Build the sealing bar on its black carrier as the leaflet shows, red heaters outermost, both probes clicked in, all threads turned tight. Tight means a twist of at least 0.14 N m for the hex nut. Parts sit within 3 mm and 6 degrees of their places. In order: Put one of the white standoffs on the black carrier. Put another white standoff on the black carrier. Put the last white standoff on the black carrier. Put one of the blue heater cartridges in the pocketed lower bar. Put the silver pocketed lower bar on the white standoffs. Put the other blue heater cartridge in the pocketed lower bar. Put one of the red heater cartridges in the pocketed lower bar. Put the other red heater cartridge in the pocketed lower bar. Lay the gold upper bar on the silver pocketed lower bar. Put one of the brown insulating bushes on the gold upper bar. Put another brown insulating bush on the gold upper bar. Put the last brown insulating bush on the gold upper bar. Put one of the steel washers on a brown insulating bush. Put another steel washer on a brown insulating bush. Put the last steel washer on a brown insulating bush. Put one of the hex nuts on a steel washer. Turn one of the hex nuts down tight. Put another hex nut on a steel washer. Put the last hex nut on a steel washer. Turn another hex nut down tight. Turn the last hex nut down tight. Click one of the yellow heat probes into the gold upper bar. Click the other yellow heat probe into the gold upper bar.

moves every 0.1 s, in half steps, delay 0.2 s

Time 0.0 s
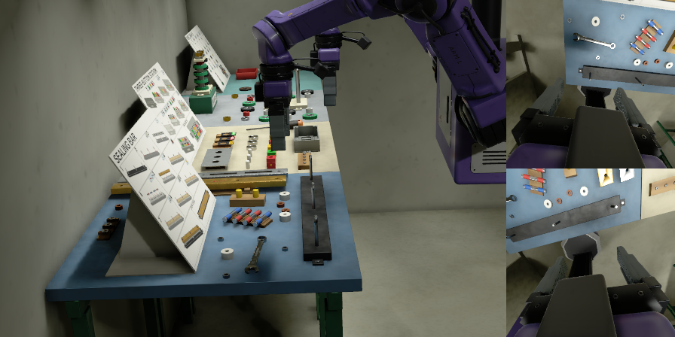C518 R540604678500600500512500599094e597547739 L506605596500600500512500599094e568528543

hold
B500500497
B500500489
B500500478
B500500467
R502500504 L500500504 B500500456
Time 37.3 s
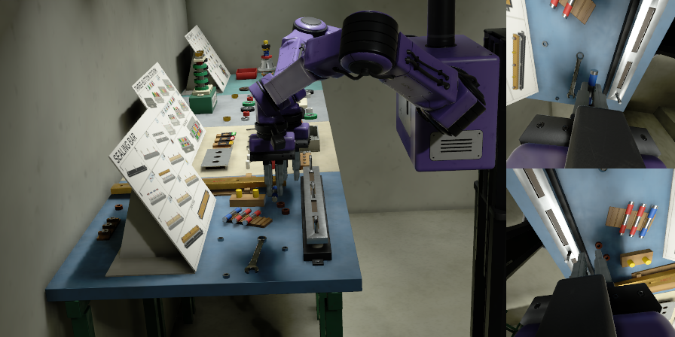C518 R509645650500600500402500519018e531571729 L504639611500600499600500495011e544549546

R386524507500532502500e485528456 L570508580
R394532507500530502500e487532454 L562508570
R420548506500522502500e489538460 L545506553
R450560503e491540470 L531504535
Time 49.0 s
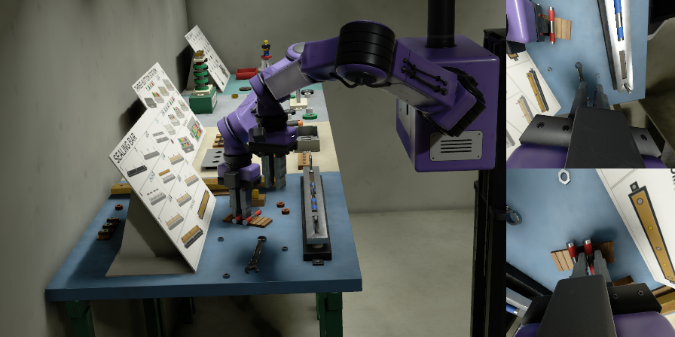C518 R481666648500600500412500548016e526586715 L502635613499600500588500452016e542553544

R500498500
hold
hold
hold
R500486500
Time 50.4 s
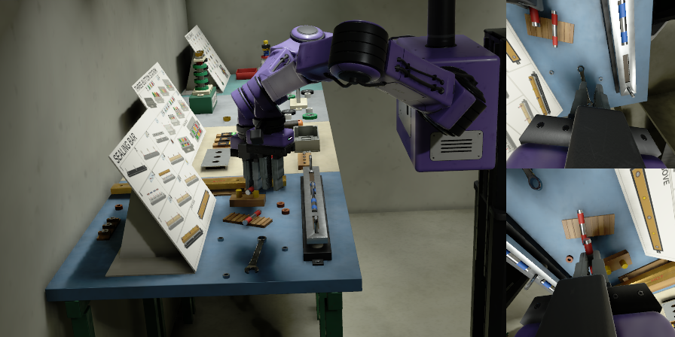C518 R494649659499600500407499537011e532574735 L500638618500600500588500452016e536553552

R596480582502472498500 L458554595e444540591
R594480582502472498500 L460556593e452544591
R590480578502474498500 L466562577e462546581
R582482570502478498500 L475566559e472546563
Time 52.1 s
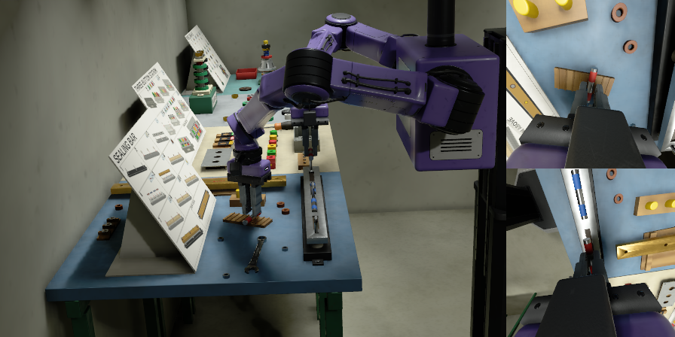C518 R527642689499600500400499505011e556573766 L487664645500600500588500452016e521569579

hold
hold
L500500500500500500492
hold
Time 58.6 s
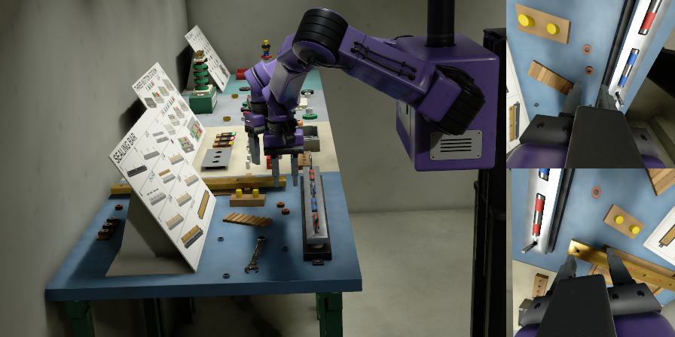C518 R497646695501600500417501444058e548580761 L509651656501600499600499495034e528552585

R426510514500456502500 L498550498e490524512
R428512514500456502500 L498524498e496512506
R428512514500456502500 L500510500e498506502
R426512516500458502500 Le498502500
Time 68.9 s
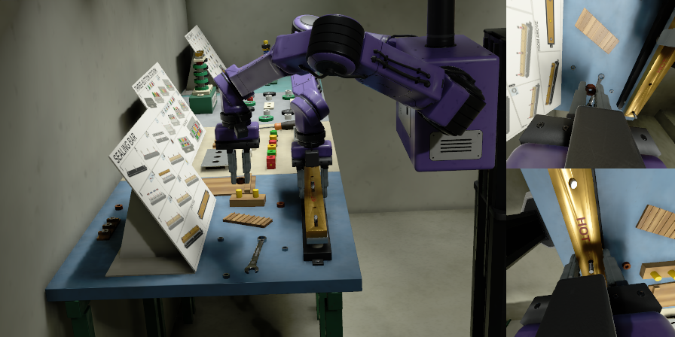C518 R525656650500600500400500505044e531569727 L483635624500600500600500496019e532552562

R500502500498500500514
hold
hold
hold
hold
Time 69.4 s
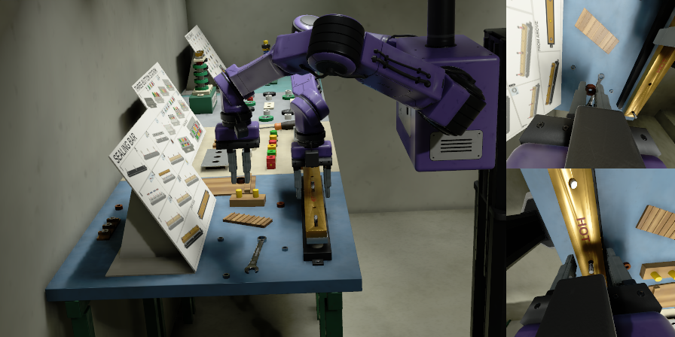C518 R525656650500600500400500505058e531569727 L483635624500600500600500496019e532552562

hold
R502486500
R500468500
R500442502
R496426506500500500476
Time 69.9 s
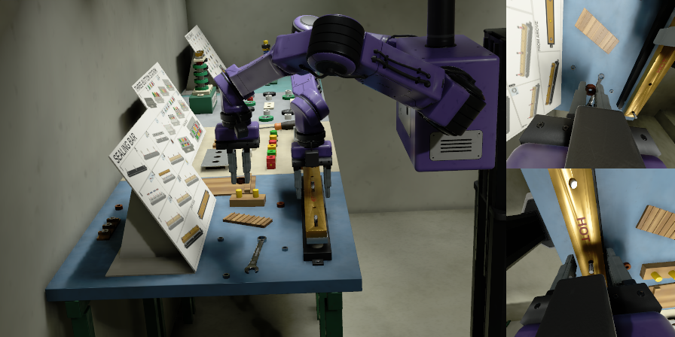C518 R525655650500600499400500505058e531568728 L483635624500600500600500496019e532552562

R482432518e519470526
R465456535e517490536
R441490558e513514548
R426516574e513528552
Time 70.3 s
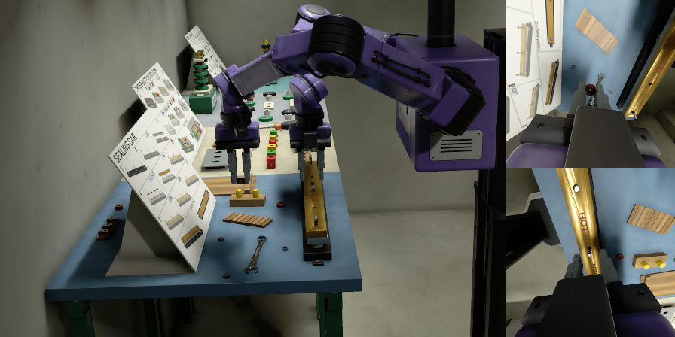C518 R523642652500600499400500505034e535562733 L483635624500600500600500496019e532552562

R424536576e509538548
R434550568e505542536
R457568543e497546520
R479582523e490548504
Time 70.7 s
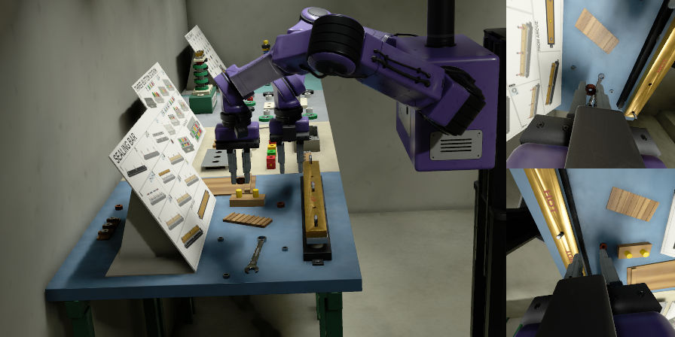C518 R511644663501600499400501505034e537567740 L483635624500600500600500496019e532552562

R494572506e490538498
R498550502e492526494
R500526500
hold
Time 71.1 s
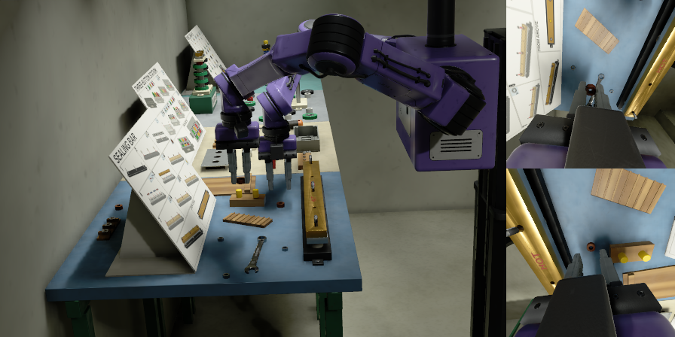C518 R505659669501600499400501505034e535576742 L483635624500600500600500496019e532552562

hold
hold
R500506498
R500514498
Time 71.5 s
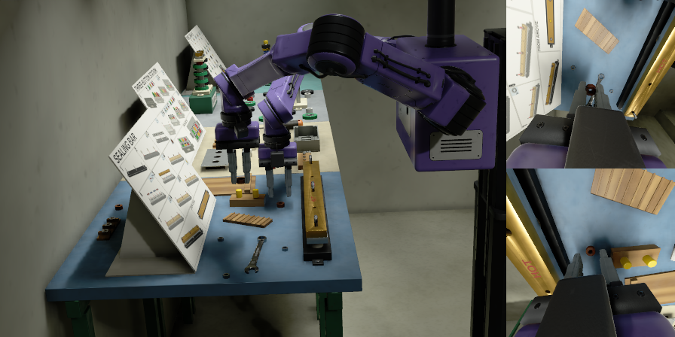C518 R505661669500600499400500505034e535577742 L483635624500600500600500496019e532552562

R502524500502498500500
R502530500
R500528500
R500522498500500502500
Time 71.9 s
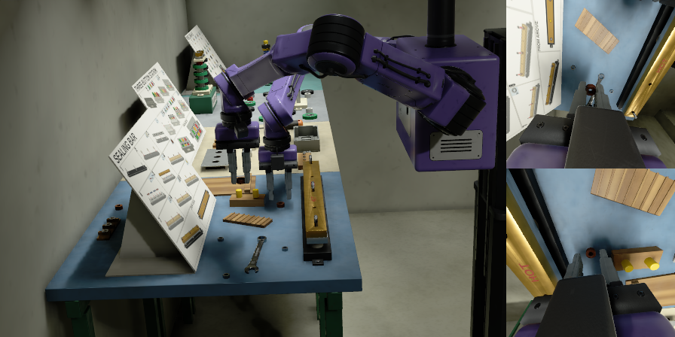C518 R505664669500600500400500505034e534578741 L483635624500600500600500496019e532552562

hold
R502504500
hold
hold
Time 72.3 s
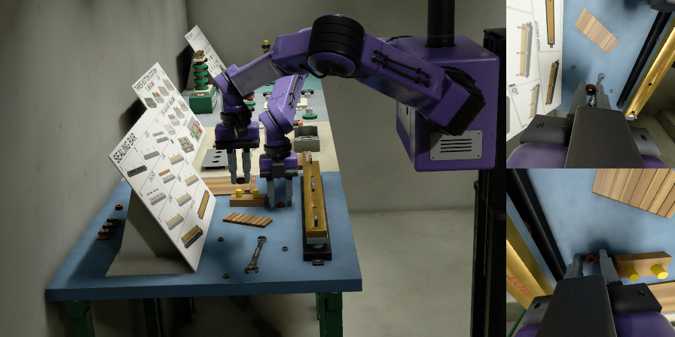C518 R505668669500600500400500504034e534580740 L483635624500600500600500496019e532552562

hold
R500500500500500500481
hold
hold
hold
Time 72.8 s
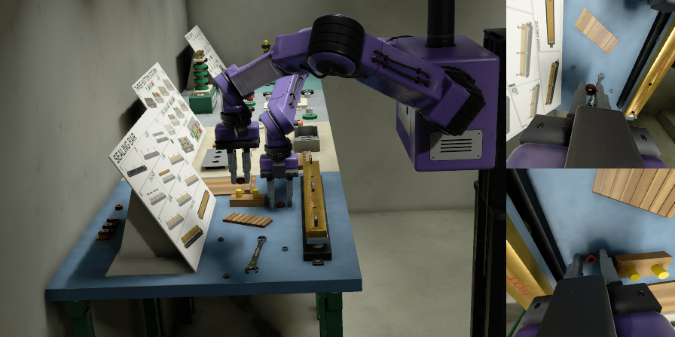C518 R506668669499600500400499504019e534580740 L483635624500600500600500496019e532552562

hold
R500500500500500500496
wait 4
R500486500e502498504 L512500506
R500470500e504492506 L526502515
R500442500e508470506 L551504531
R502418504e514458512 L571504544
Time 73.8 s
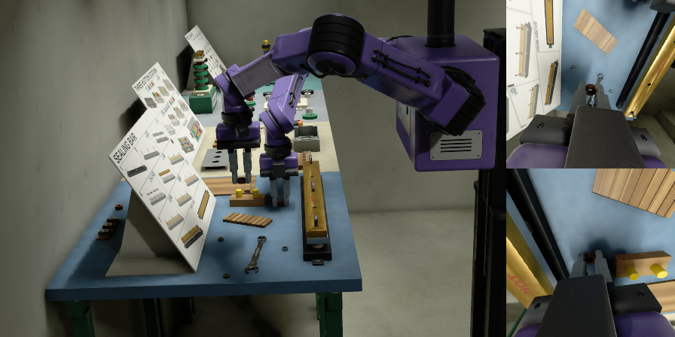C518 R505667669500600500400500504019e534580741 L484635625500600500600500496019e532552562

R513410520e527450527 L589504554
R527418537e537460543 L600506559
R544438565 L606506563
R556456587 L606508563502502498500e507476540
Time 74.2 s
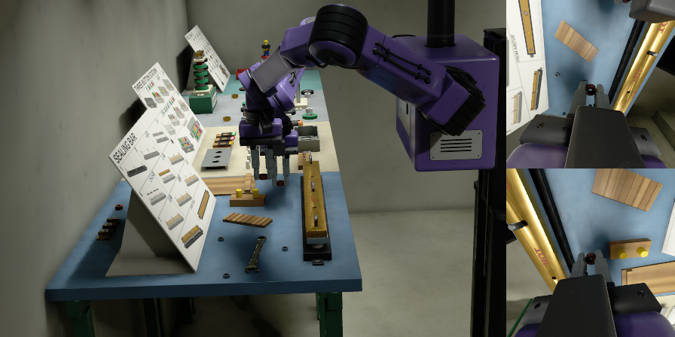C518 R507650672499600500400499504019e539571746 L501636635499600499600501496019e534547566

R565466598 L600506559e505480542
R567468598 L587506552e505482542
R562470592 L565504538e505486536
R556474585 L543504525e503492524
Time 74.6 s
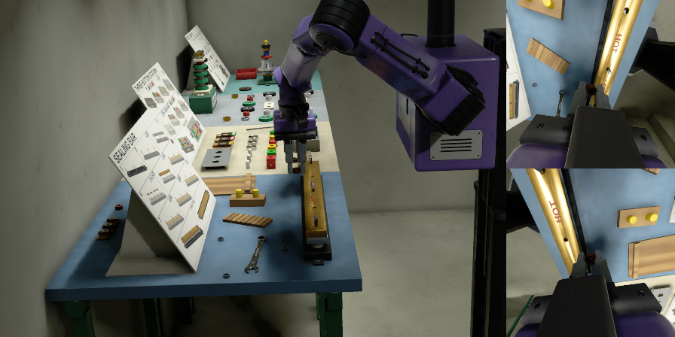C518 R517643687499600499400499504019e550568759 L518638645500600500600500495019e535543572

R542480563 L520500511e500498512
R527488541 L508500504e500500504
R515496520
hold
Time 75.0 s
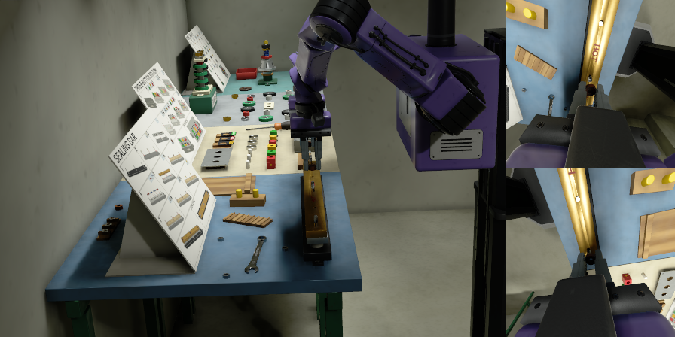C518 R527638702499600500400499504019e570572774 L525638650500600500600500495019e536541578

hold
hold
hold
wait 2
L498500500
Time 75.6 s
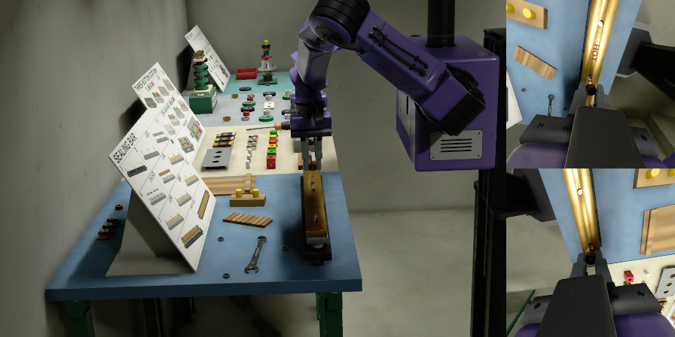C518 R528638703499600500400499504019e571573774 L525638650500600500600500495019e536541578

hold
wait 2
R500510500 L500512498
R498520500 L502524498
R498532500 L502532498498500502500
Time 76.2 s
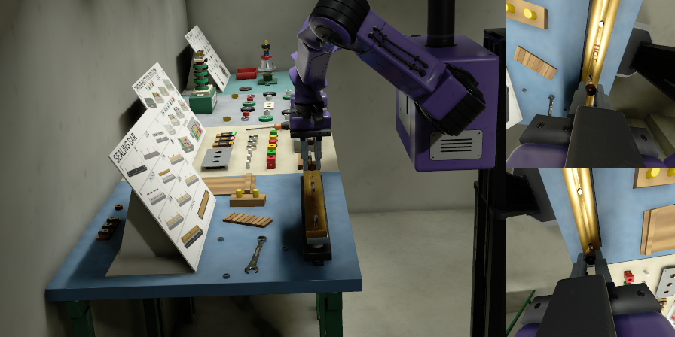C518 R528639703499600500400499504019e571573774 L525639650500600500600500495019e536541578

R498534500500500498500 L500534498
R500530500 L500530500
R500524500 L500524500
R502526498 L500524500
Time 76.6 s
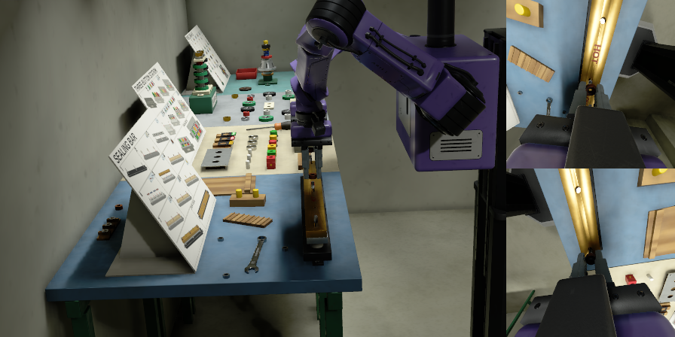C518 R527644703500600500400500504019e570574774 L525644649499600499600500495019e535542580

R502528500 L500528500
R500530500 L500530500e486518506
R500524500 L500526500e488516502
R500514498 Le492510502
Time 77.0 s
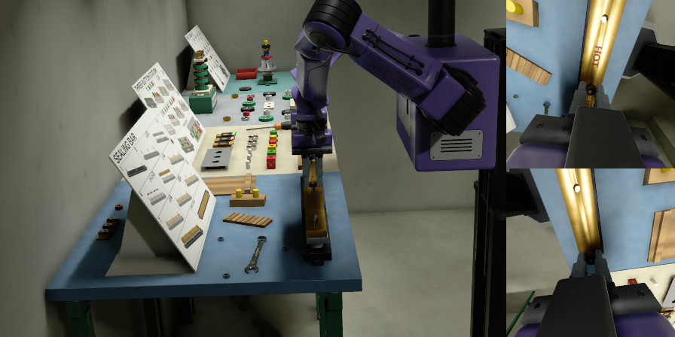C518 R528649703501600500400501504019e569575774 L525650649499600499600501495019e533544583

R500506500
hold
hold
hold
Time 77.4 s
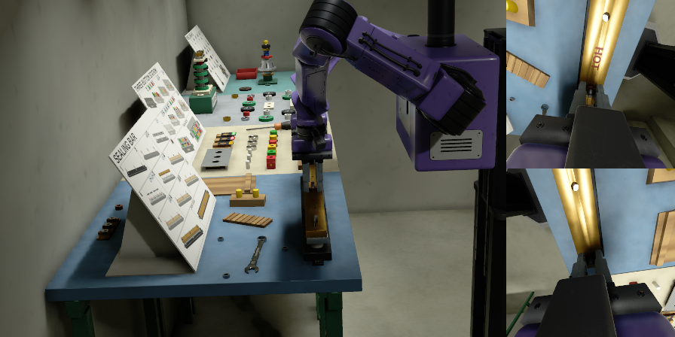C518 R527652703500600500400500504019e568576774 L525652649499600499600501495019e531546583

R500500500500500500515 L500502500500500498515
hold
hold
hold
hold
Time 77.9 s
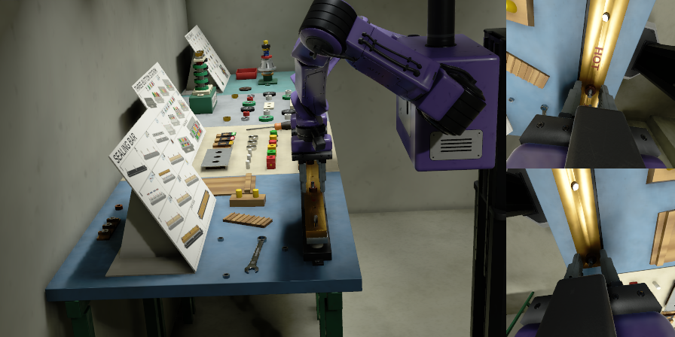C518 R527652703500600500400500504034e568576774 L525652649500600499600500495034e531547583

hold
R502496500 L500496498
R500486500e502492502 L500486498e502482500
R500470500e500476502 L500470500e502468502
R500456500e500460500 L500454500e502454502
R502444500e502450500 L500444500e504448498
